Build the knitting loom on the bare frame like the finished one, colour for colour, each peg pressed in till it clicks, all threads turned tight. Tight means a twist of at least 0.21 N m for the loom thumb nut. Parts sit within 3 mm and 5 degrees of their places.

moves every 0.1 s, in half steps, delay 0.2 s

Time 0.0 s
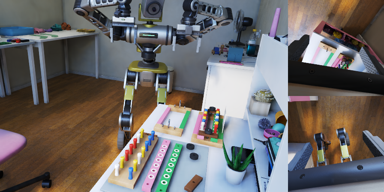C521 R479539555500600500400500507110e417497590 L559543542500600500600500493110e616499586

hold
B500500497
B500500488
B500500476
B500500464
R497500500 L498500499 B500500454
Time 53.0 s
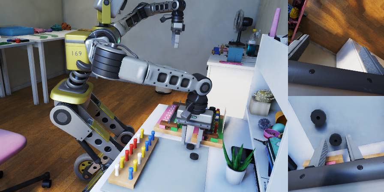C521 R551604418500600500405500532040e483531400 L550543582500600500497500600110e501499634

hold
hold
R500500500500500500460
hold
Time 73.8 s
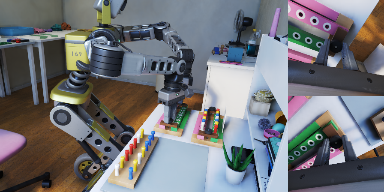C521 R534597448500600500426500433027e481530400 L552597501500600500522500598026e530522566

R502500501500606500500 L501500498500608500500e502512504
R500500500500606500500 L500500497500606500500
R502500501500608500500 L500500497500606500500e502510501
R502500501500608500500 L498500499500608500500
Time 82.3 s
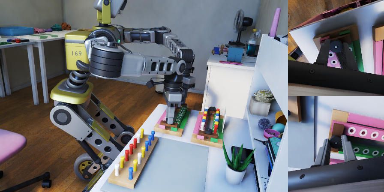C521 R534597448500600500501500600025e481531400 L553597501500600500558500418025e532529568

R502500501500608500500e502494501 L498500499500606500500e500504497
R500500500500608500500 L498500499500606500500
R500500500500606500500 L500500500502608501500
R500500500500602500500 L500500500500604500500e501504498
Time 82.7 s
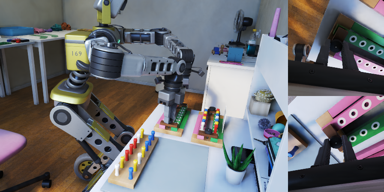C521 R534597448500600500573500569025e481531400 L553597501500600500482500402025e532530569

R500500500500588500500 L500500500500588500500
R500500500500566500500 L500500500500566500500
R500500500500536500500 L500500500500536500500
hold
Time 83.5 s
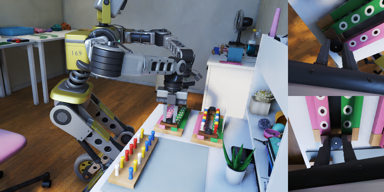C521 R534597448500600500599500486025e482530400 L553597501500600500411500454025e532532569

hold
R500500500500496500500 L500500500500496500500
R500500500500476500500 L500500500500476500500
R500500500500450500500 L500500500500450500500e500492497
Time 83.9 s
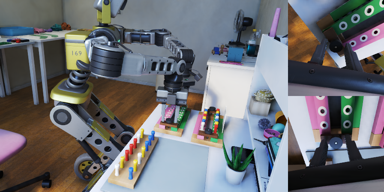C521 R534597448500600500599500486038e482530400 L552597500500600500412500453038e532532569

R500500500500424500500 L500500500500422500500
R500500500500404500500 L500500500500404500500
R500500500500394500500 L500500500500396500500e500492497
R501500498500394500500 L500500500500394500500
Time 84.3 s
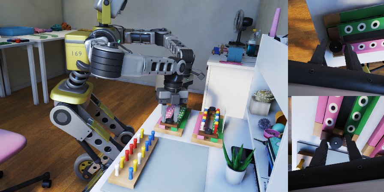C521 R534597448500600500595500530038e482531400 L552597500500600500440500420038e532531569

R501500498500394500500e499492502 L500498500500394500500
R500500500500394500500 L500500500500392500500
R502500501500392500500 L500500500500392500500e500494497
R499500502500392500500 L500500500500394500500
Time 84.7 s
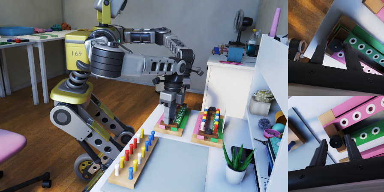C521 R534597448500600500545500589038e482531400 L553597501500600500515500401038e532530569

R500500500500394500500 L500500500500394500500e499488494
R500500500500394500500 L500500500500394500500
R500500500500394500500 L500500500500394500500
R500500500500394500500 L500500500500394500500
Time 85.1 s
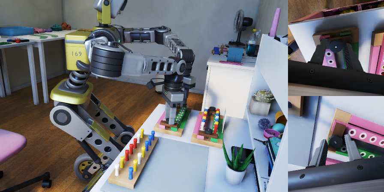C521 R534597448500600500468500595038e482530400 L553597500500600500581500442038e531528568

R500500500500394500500 L500500500500392500500e498488496
R500500500500392500500 L500500500500392500500
R500500500500392500500e497492500 L500500500500394500500
R500500500500394500500 L500500500499394502500
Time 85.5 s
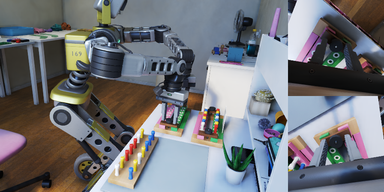C521 R534597448500600500410500543038e482531400 L553597500500600500598500518038e531526568

R500500500500394500500 L500500500500394500500e498488496
R498500499500394500500 L500500500500394500500
R500500500500394500500 L500500500500392500500e497486493
R500500500500392500500 L500500500500392500500
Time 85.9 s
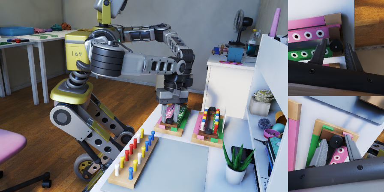C521 R534597448500600500406500465038e482530400 L553597500500600500556500583038e531524567

R500500500499392502500 L500498500500394500500
R500500500499394502500 L500500500500394500500e496486495
R500500500500394500500 L500500500500394500500
R500500500500396500500 L500500500500396500500
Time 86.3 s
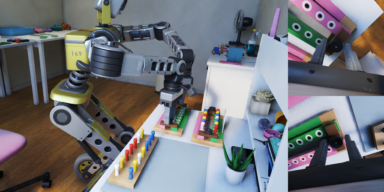C521 R534597448500600500460500408038e482530400 L553597501500600500479500598038e530522566

R500500500500414500500 L500500500500414500500e495486497
R500500500500436500500 L500500500500436500500
R500500500500464500500 L500500500500464500500
L500500500
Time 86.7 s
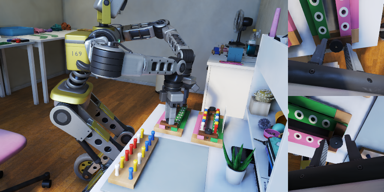C521 R534597448500600500528500404038e482531400 L553597501500600500421500562038e529519565

hold
R500500500500500500462 L500500500500500500462
hold
R500500500 L500500500
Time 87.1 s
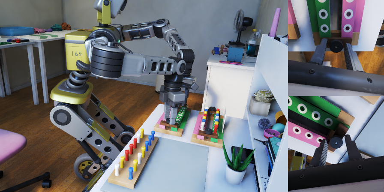C521 R534597448500600500538500407038e482531400 L553597500500600500415500553038e529518564

hold
R500500500500504500500 L500500500500504500500
R500500500500526500500 L500500500500526500500
R500502500500550500500 L500502500500550500500
R500502500500576500500 L500502500500576500500e502508504
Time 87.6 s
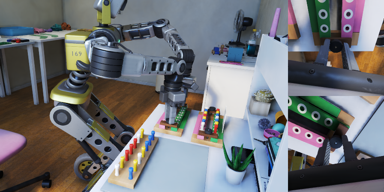C521 R534597448500600500537500407027e482531400 L553597500500600500416500554027e529518564

R500502500500596500500e500496500 L500502500500596500500
R500502500500604500500 L500502500500604500500
R500502500500606500500 L500502500500606500500
R500502500500608500500 L500502500500608500500e503514502
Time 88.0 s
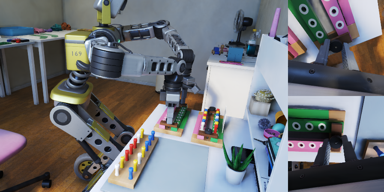C521 R534597448500600500484500401027e482531400 L552597501500600500455500589027e530520565

R500502500500608500500e497494500 L501502498500608500500
R500502500500606500500 L501502498500606500500
R500502500500606500500 L501502498500606500500
R502502501500606500500 L500500497500606500500e502510501
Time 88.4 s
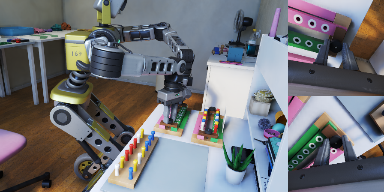C521 R534597448500600500418500442027e482530400 L552597501500600500533500594027e530523567

R502500501500608500500 L500500497500608500500
R502500501500608500500 L500500497500608500500e500506503
R502500501500606500500 L500500497500606500500
R502500501501606498500 L498500499500606500500
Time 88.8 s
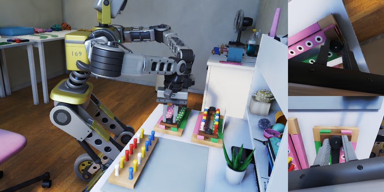C521 R534597448500600500402500518027e482531400 L553597501500600500590500543027e531526568

R502500501500606500500 L498500499500608500500e502510501
R502500501500606500500 L500500497500608500500
R502500501498608499500 L500500497500606500500e501504496
R502500501498608499500 L498500499500606500500
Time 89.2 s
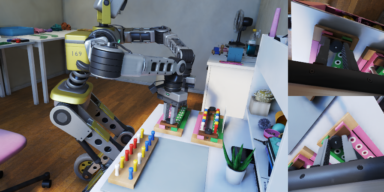C521 R534597448499600500444500583027e482531400 L553597501500600500594500465027e531528568

R502500501498606499500e500494500 L498500499500608500500
R502500501498606499500 L498500499500608500500
R501500498498606499500 L498500499500606500500e501502496
R501500498500606500500 L498500499502606501500
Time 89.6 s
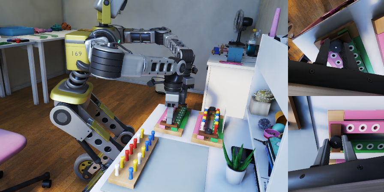C521 R534597448500600500521500598027e481531400 L553597501500600500540500408027e532529569

R501500498500608500500e502498501 L498500499500608500500
R500500500500608500500 L500500500500606500500
R500500500500604500500 L500500500500602500500
R500500500500586500500 L500500500500588500500
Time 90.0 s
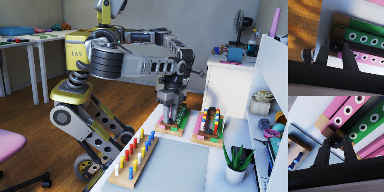C521 R534597448500600500585500553027e481531400 L553597500500600500462500407027e532530569

R500500500500564500500 L500500500500566500500e501500496
R500500500500536500500 L500500500500536500500
R500500500500514500500
hold
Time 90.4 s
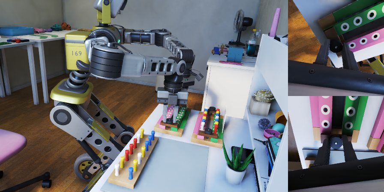C521 R534597448500600500600500492027e481531400 L552597500500600500414500449027e532532569

hold
R500500500500498500512 L500500500500500500511
hold
R500500500500500500500
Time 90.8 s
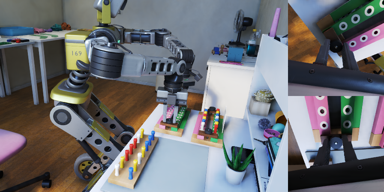C521 R534597448500600500599500486027e481531400 L552597500500600500412500453027e532531569

hold
R500500500500496500500 L500500500500496500500
R500500500500476500500 L500500500500476500500
R500500500500450500500 L500500500500450500500
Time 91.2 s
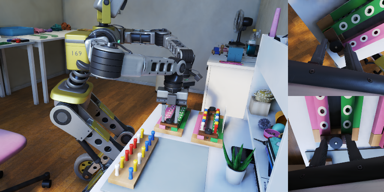C521 R534597448500600500599500486039e482531400 L552597500500600500412500453038e532531569

R500500500500424500500 L500500500500424500500
R500500500500404500500 L500500500500404500500e500492497
R500500500500396500500e499494502 L500500500500394500500
R500500500500394500500 L500500500500394500500
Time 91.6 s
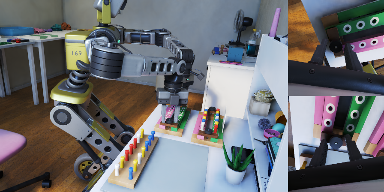C521 R534597448500600500598500521039e481531400 L552597500500600500433500426038e532532569

R500498500500392500500 L500500500500394500500
R500500500500392500500 L500500500500394500500e500494497
R500500500500394500500 L500500500500394500500
R500500500500394500500 L500500500500392500500e499488494
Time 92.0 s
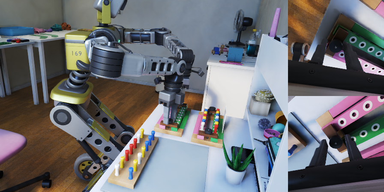C521 R534597448500600500554500584039e482531400 L552597500500600500505500400038e532530569

R500500500500394500500 L500500500500392500500
R500500500501394498500 L500498500500394500500
R500500500501392498500e500494500 L500500500499394502500e498500499
R500500500500392500500 L500500500500394500500e498488496
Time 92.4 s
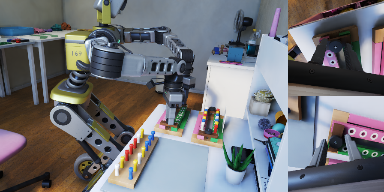C521 R534597448500600500477500597039e482531400 L553597500501600500576500435038e531528568

R500500500500394500500 L500500500500394500500
R498502499500394500500 L500500500500392500500
R500500500500394500500 L502500501500392500500e498488496
R500498500500394500500 L500500500500394500500
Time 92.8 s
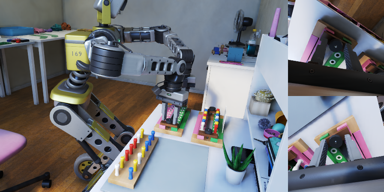C521 R534597448500600500414500551039e481530400 L552597500500600500600500508038e531526568

R500500500500392500500 L500500500499394502500
R500500500500392500500 L500500500499394502500e498488496
R500500500500394500500 L500500500500394500500
R500500500500394500500 L500500500500394500500
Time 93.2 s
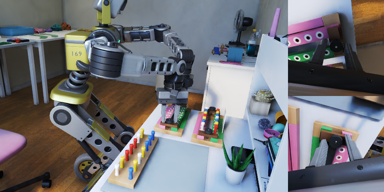C521 R534597448500600500403500474039e481531400 L553597500500600500564500577038e531525567

R500500500500394500500 L500500500500392500500
R500500500500394500500e502494501 L500500500500392500500e496486495
R500500500500394500500 L498500499500394500500
R502500501500396500500 L500500500500398500500
